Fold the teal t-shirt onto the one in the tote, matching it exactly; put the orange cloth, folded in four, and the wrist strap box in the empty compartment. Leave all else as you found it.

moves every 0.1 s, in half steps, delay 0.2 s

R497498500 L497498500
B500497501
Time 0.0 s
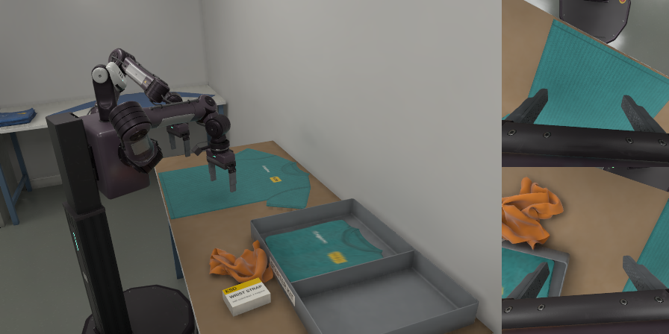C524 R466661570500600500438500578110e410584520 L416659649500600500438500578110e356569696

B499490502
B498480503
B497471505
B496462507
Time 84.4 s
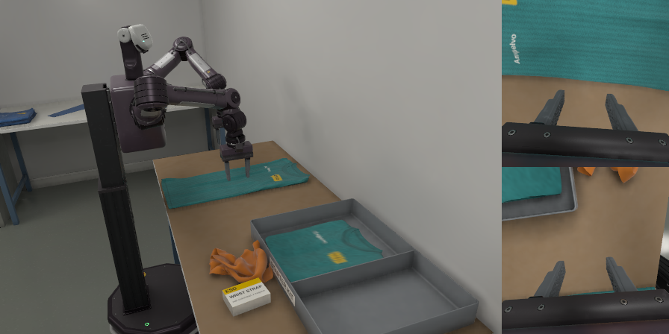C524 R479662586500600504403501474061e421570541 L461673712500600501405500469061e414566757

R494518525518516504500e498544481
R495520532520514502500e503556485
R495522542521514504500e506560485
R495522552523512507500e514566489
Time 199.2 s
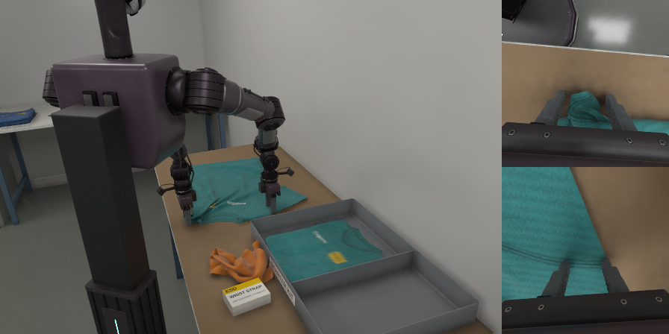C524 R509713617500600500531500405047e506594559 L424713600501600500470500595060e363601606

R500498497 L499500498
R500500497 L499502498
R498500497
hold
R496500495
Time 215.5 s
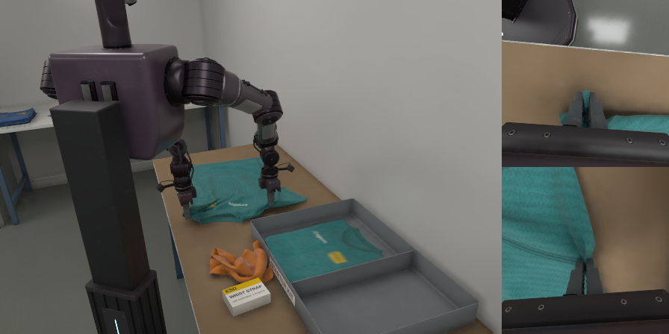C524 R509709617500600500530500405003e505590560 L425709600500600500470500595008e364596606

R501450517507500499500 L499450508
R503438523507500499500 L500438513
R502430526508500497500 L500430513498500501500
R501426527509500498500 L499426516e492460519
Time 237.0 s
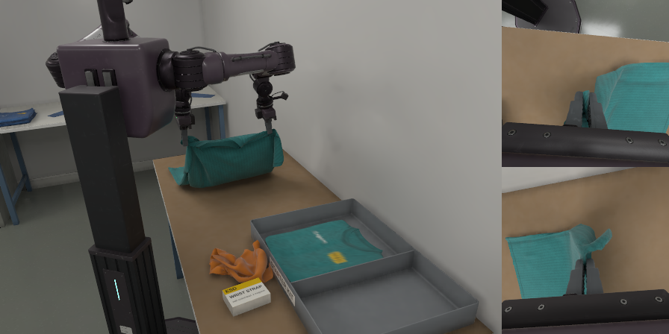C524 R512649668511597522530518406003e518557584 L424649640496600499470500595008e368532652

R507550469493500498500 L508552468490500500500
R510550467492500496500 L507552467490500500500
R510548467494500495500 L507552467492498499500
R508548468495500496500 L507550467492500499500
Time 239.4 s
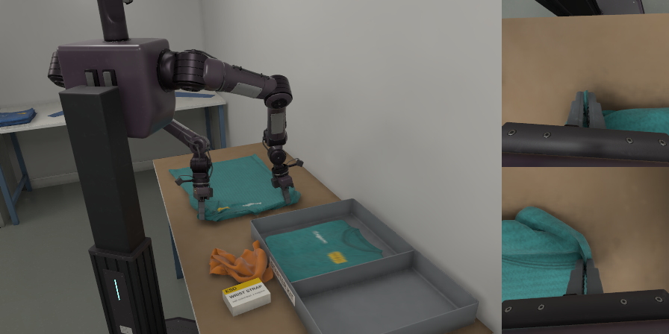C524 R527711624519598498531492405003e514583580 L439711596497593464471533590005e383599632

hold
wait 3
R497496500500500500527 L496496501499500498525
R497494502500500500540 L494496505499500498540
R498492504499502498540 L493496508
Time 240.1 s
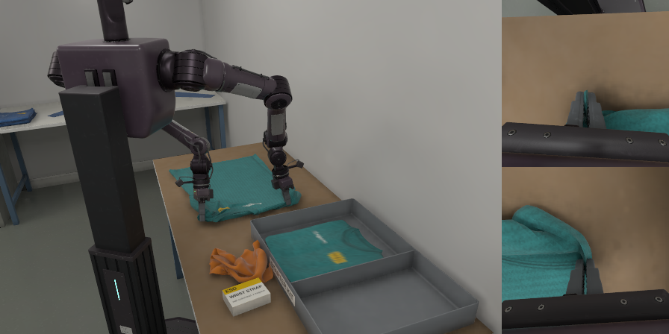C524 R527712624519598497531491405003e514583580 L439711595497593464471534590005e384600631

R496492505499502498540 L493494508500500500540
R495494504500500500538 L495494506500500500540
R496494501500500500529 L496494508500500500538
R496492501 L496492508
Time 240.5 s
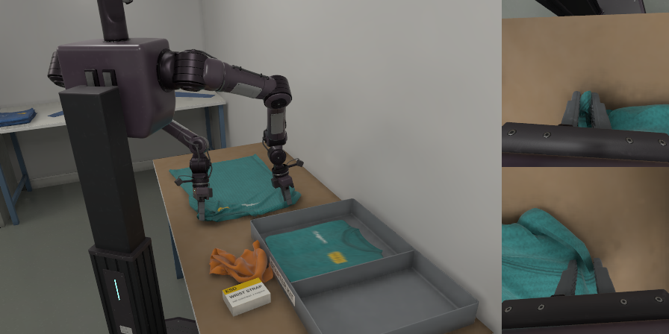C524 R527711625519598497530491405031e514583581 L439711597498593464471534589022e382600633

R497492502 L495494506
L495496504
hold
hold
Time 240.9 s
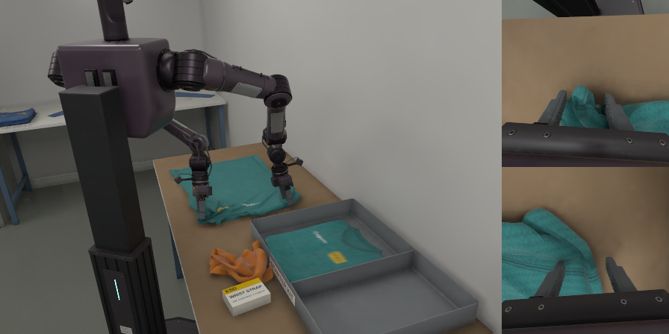C524 R527710625519598497530491405060e514582581 L438710599497593464471534590060e382599634

hold
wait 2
R496486498 L497486502
R496472498500498500500 L496472505
R497458500 L496460508
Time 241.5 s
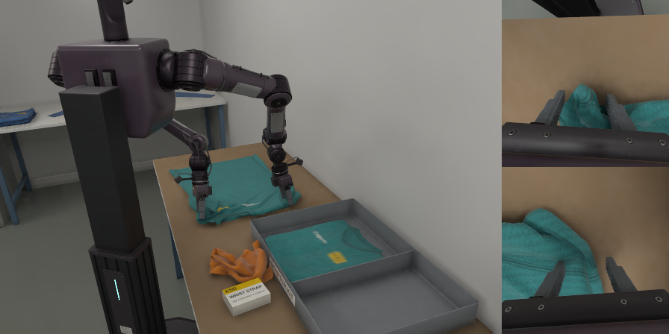C524 R527710625519598497530491405060e514582581 L438709599497593464471534589060e381599634

R497448500 L493450511
R494440502503504500500 L491442517503506500500
R491436502502510503497 L488438524507510499497
R487438500502518506500 L485438527510516497500e493452531
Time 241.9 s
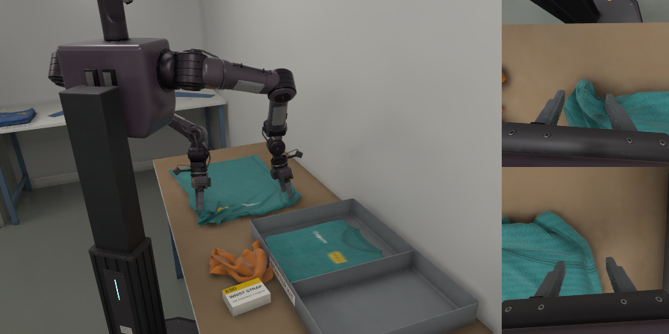C524 R526700626519598497531491405060e517577578 L437700602497593464472534590060e378595639

R480440500502524506500 L482440529512522496500e493448531
R471442502502526506500 L476444534514524495500e489450529
R466444501503524508500 L474446538514524495500
R458444502503524508500 L471448541514524495500
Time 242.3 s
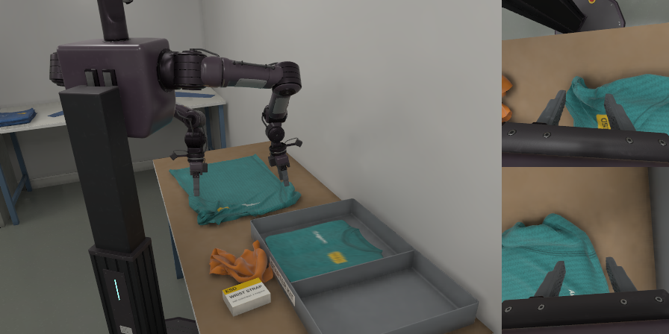C524 R523687626515599497517495402057e521570572 L435686608495596473485526595057e376585646

R453448501503526508496 L468450540514524495496
R447450503503526508500 L465452543514524495500
R441454503503524508500 L460454546514524495500
R436456502503524508500e499488508 L457458549514524495500
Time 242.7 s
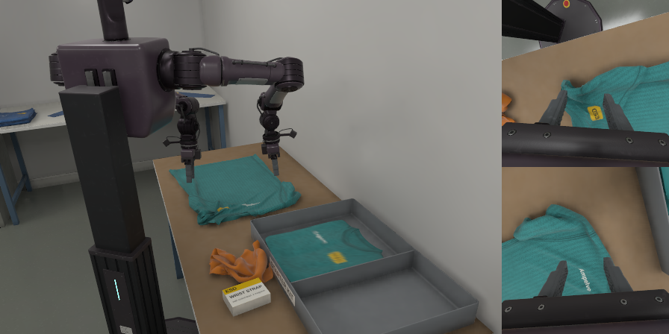C524 R514675627509600498497498400053e523566568 L428675618496599484504516599053e371575653

R431460503501524507500 L455462550514522495500
R434468503502522506500 L457470546512520496500e458458515
R443476501502518506497 L462476542510516497497e465466510
R457482500501514504500 L471482531506512498500e474476505
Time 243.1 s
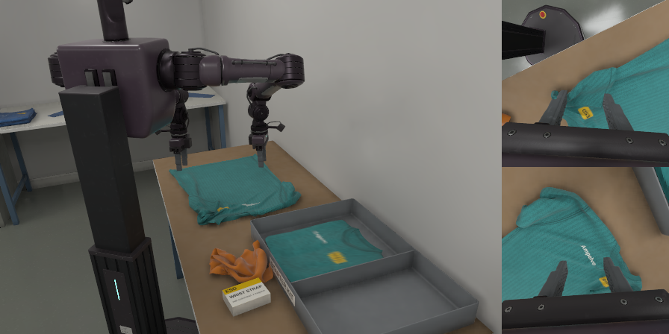C524 R500666628503600499479500402053e523564568 L419666629498600495522506597053e361565657

R470488501502510503500 L479490522504510499500
R482494499501506502500 L489494511
hold
R497498500
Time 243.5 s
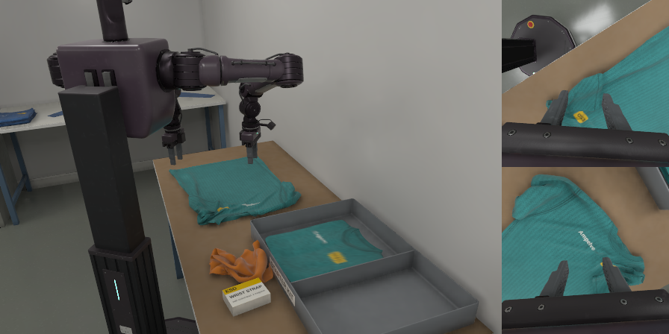C524 R492663629500600501469501405050e523564568 L414663635500600499531501595050e354559659

hold
hold
L496500498
hold
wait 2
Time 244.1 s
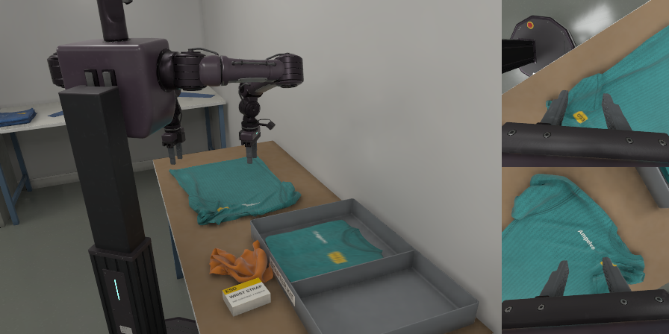C524 R492663629500600500469500405050e523564569 L414663635499600499531501595050e354558659

B501501498
B504506491
B508512481
B512519471
R494498502 B517524462
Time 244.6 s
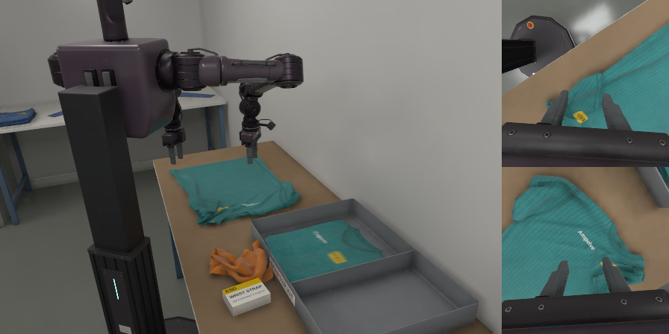C524 R492663628500600500467500406050e523564569 L415663636499600500533501594050e354558661

B521530453
B524534446
B527538439
B531541432
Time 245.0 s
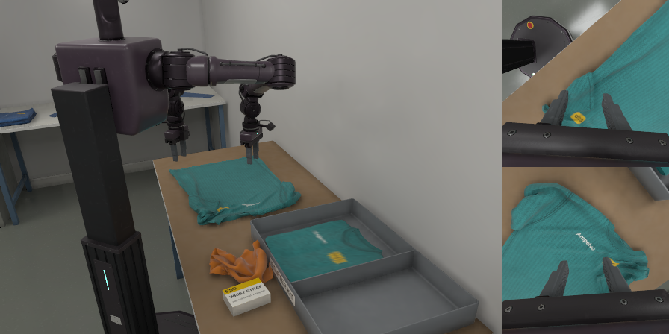C524 R493663627500600500456500410050e516564564 L417663645499600499544501590050e359558674

B533544427
B534546425
B535548423
B536549421
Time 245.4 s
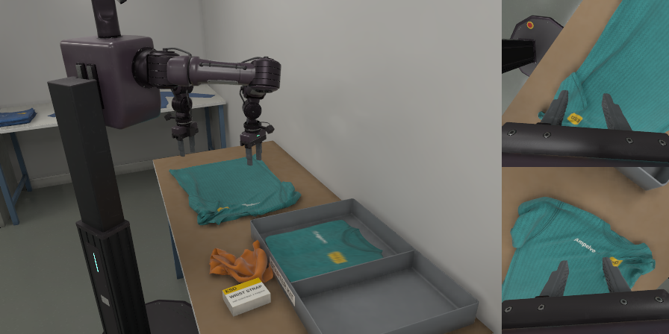C524 R494663623500600500438500422050e504564557 L424663657499600500562501578050e373558697

B536548421
B535547424
B534545426
B532543430
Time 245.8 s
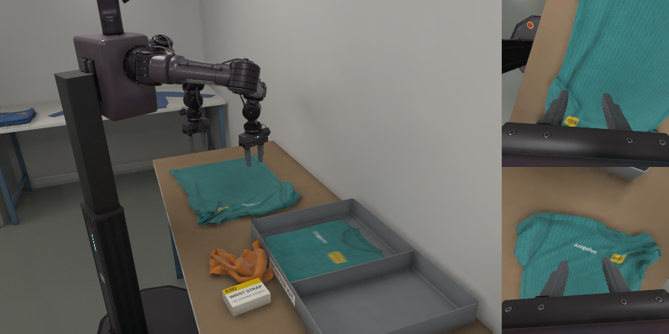C524 R494663619500600500421500439050e488564552 L434663669499600500579501561050e395558720

B529540435
B526536442
L496498498 B523531449
B519527457
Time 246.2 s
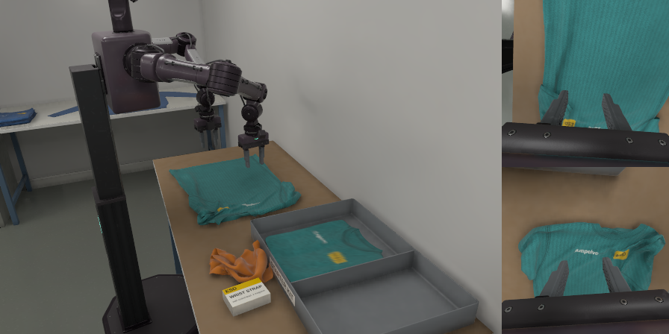C524 R494663616500600500410500457050e474564551 L446663677499600500590501543050e419558735

B514521466
B510515476
B506509485
hold
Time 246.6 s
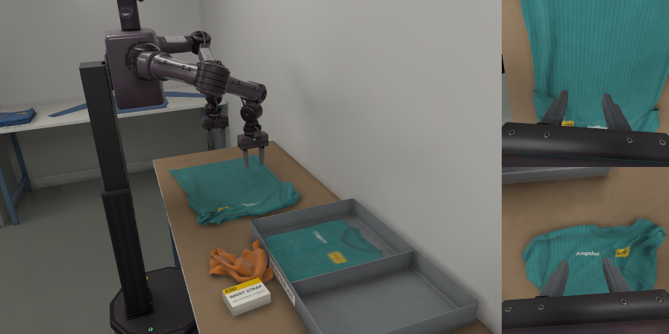C524 R494663614500600500405500469050e464564552 L453663680499600500595501531050e435558742

hold
hold
hold
hold
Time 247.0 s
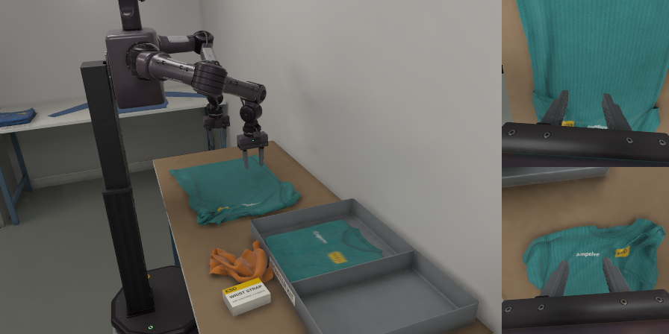C524 R493663613500600500405500470050e463564552 L454663680499600500595501530050e439558743

hold
hold
hold
hold
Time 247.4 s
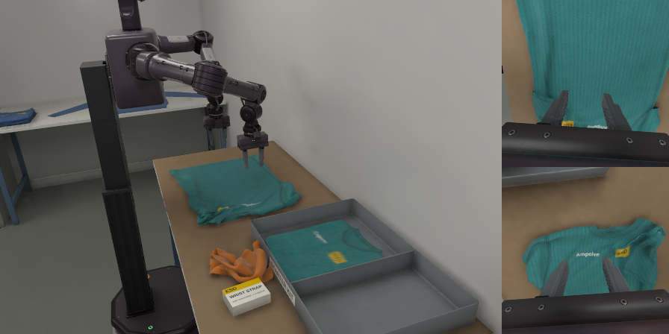C524 R494663613500600500405500470050e463564552 L454663680499600500595501530050e438558743

R498500501 L499500511
R499502506 L501502524
R503504510 L501506537
R504506512 L502508549
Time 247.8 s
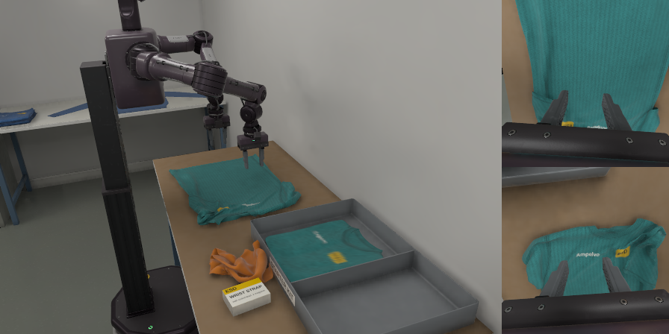C524 R494663613500600500405500470050e463564553 L454663682499600500595501530050e438558744

R505508514 L505510559
R505510514 L506510566
R505510514 L506510569
R507510512500498500500 L506510569e469492539
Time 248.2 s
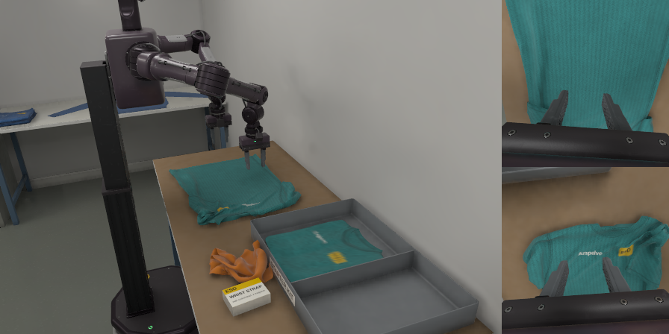C524 R495665615500600500405500470050e465565555 L455665693499600500595501530050e434558751

R508510514 L506510569499498498500e473490534
R507512515 L506512569
R507512515 L506512569
R508510514e508504514 L507510571502500499500e468510530
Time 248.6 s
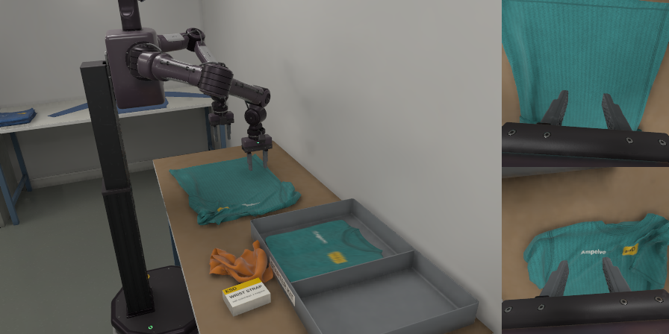C524 R498668618500600500405500469050e467566558 L457668708500600500595501531050e426556760

R508510514e507504512 L506510569e465518530
R505510514e512506521 L504512568
R507510515 L506512569
R508510514 L507510568
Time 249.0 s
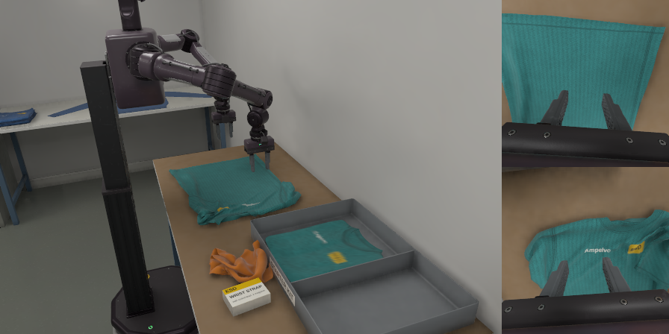C524 R500671621500600500405500469050e469568562 L459671723500600500595500531050e418558767

R507510512500498500500 L507510568500498500500e471516518
R509510511 L506510566
R506510511 L504510560
R505508509 L504508550
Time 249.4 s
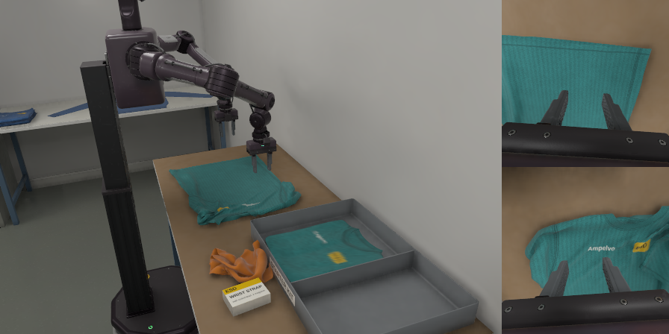C524 R502673624500600500405500469050e471569566 L461673739500600500595500531050e411560772

R504504505 L503504536
R502504503 L500502523
L500500513
hold
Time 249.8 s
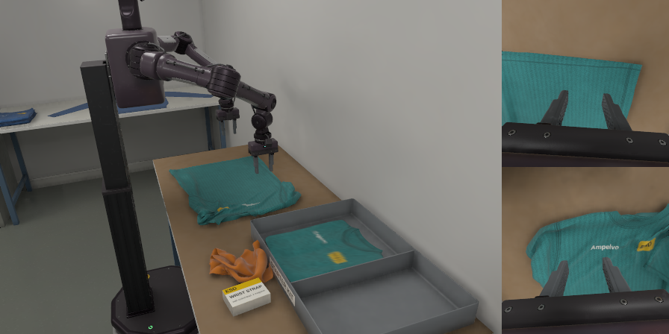C524 R503675626500600500405500469050e472570569 L462675749500600500595500531050e408561773

hold
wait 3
R499498498 L498498497
hold
hold
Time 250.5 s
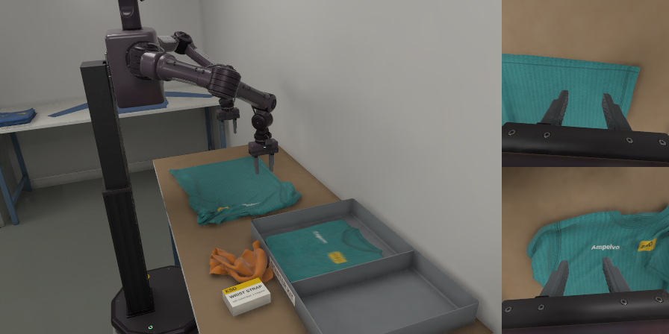C524 R504675626500600500405500469050e472570569 L463675750500600500595500531050e408561774

hold
R498506497 L499500498
R496516498
R496528498
R495536496
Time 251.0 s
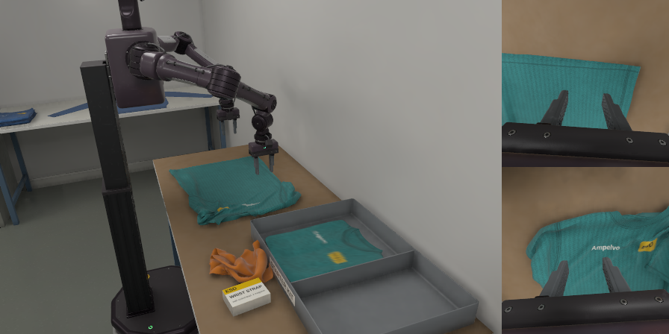C524 R504676626500600500405500469050e472570569 L463675749500600500595500531050e408561774

R492544496
R494550495502500499497
R494554495
R492554496
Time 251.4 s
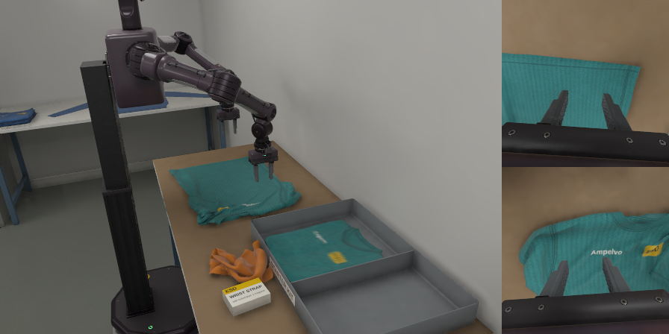C524 R503685626500600500405500468050e472574571 L463675749500600500595500531050e408561774

R493552498
R495552496 L497498500
R494554495
R494552495
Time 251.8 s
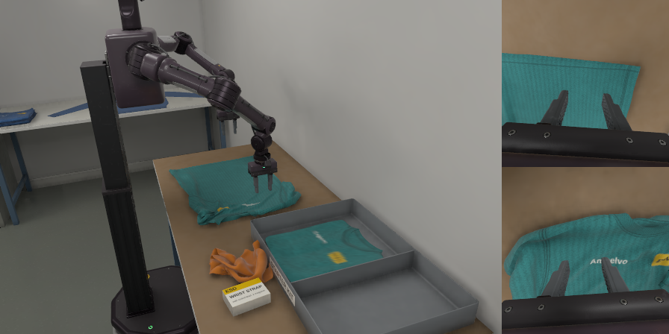C524 R502698625500600500405500469047e471581574 L463675749500600500595500531050e408561774

R493546498
R495538496
R495528496
R498518497
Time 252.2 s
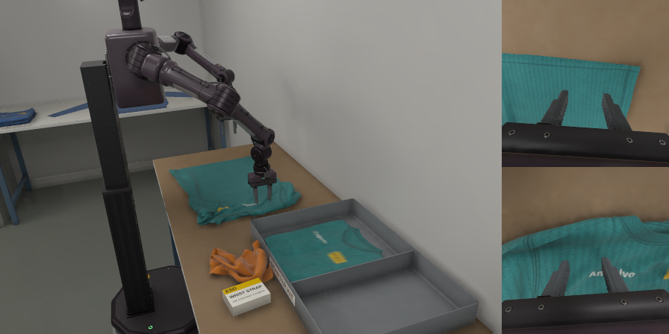C524 R501709624500600500405500469047e470587578 L463675749500600500595500531050e408561774

R497508500
R499502498
hold
hold
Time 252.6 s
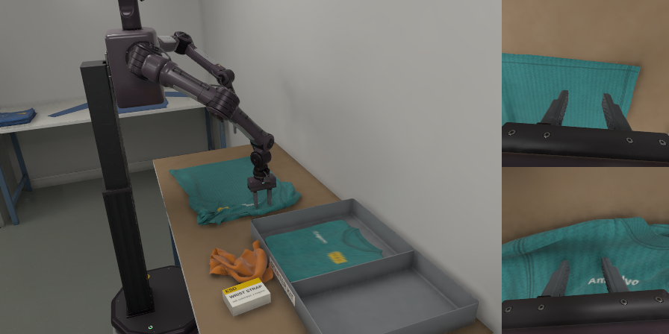C524 R501713624500600500405500469047e469590580 L463675749500600500595500531050e408561774

R497498500
R497500500
R499502498
R499504498
R497504500
R497504500
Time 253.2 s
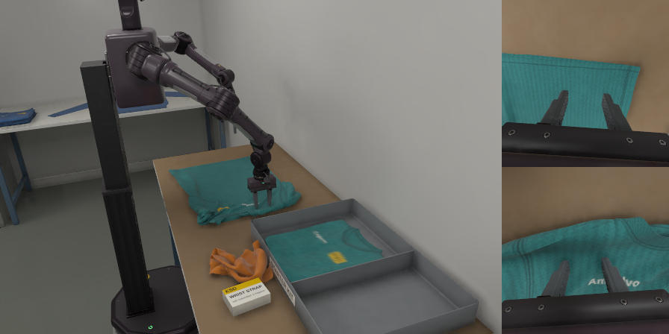C524 R501713624500600500405500469047e469590581 L463675749500600500595500531050e408561774

R497504500500500500497
R497504500
hold
R497502500500498500496
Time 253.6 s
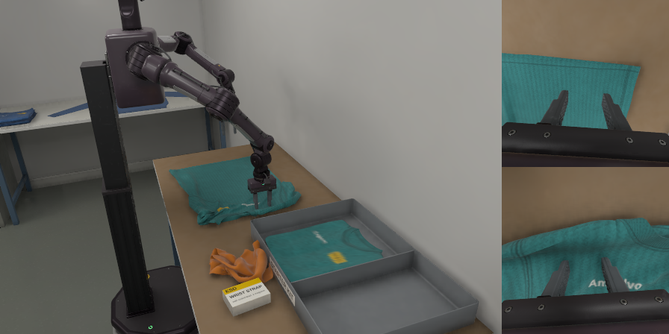C524 R501715624500600500405500469047e469591581 L463675749500600500595500531050e408561774

R497504500500498500490
hold
R498502497500500500497
hold
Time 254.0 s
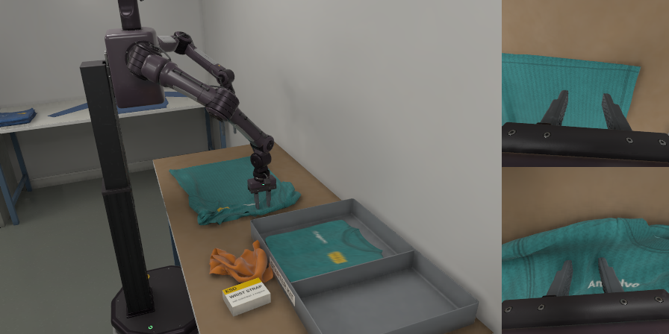C524 R501715624500600500405500468038e469591582 L462675749500600500595500531050e408561774

R498502497500500500490
R498502497500502500490
hold
R498502497500500500500
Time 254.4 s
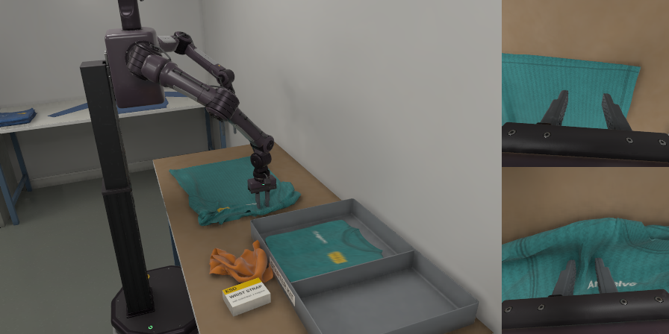C524 R501715624500600500405500468025e469591582 L463675750500600500595500531050e408561774

R498504497500500500490
R498502497500500500490
R498502497500500500490
hold
R496502498500500500491
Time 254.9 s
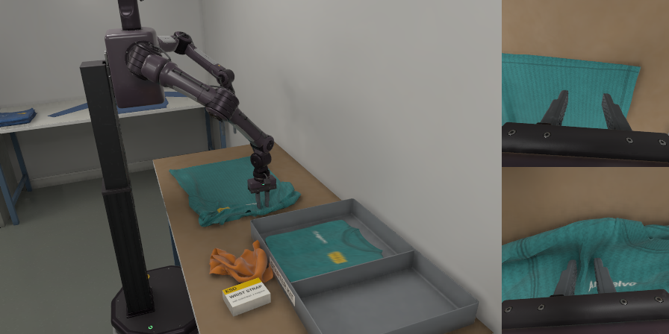C524 R501715624500600500405500468025e469591582 L462675750500600500595500531050e408561774

hold
hold
hold
hold
R498504497
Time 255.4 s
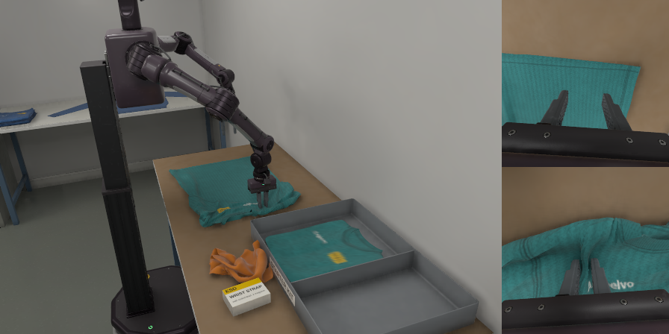C524 R501715624500600500405500468016e469591581 L463675750500600500595500531050e408561774

R498504497500500500495
R498502497500500500495
hold
hold
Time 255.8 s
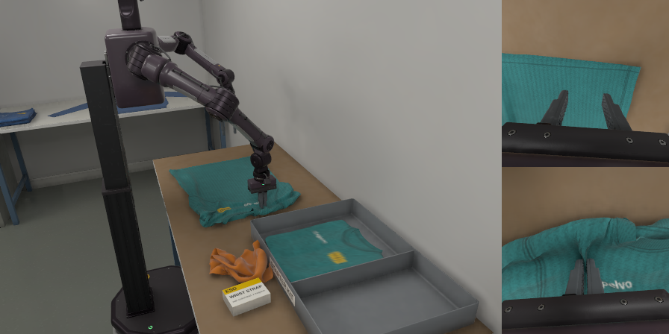C524 R501715624500600500405501468004e469591582 L462675750500600500595500531050e408561774

R496504498
R496504498500500500490
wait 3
R498502497
hold
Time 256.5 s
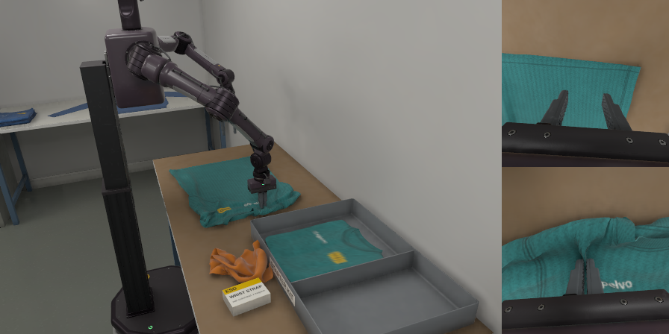C524 R501715624500600501405501468004e469591581 L462675750500600500595500531050e408561774

hold
R496504498
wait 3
R498494497
R496490495
R496482495498500501500
R498474494497500500500
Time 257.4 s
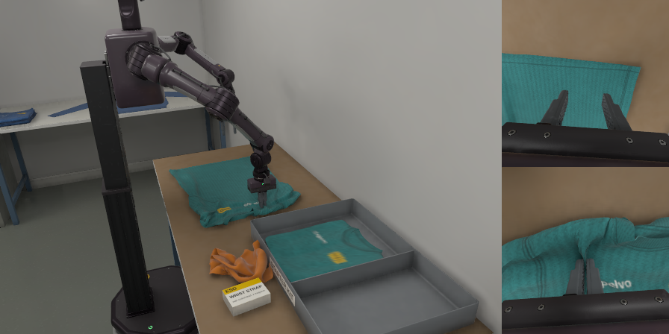C524 R501714624500600501405500468004e469591581 L463675750500600500595500531050e408561774

R501464494492500496500
R501460494484500495500
R501458494481500495500
R501458494479500493500
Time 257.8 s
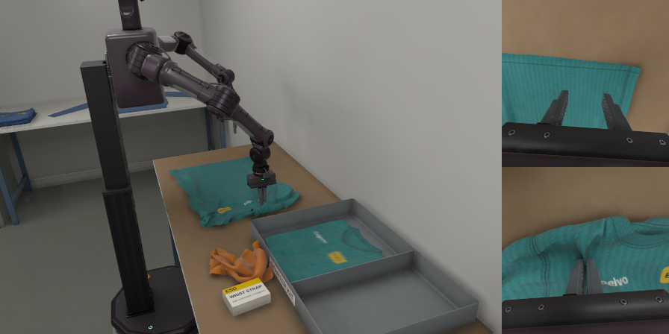C524 R501708623502600496405500468004e470588579 L463675749500600500595500531050e408561774

R499458496477500493500
R499458496477500493500
R498464494479500493500
R499470496484500495500
